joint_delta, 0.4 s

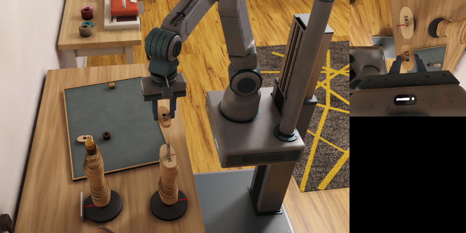R joints 9 13 61 96 -12 78 138, 379 297 315, 1 0 -100, 99 11 1, 36. Torso joints 497. Base. Camera 438 1070 1014, -9 -73 -67, -99 11 1

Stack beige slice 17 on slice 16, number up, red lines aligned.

R492499501501503499509496 B500500500
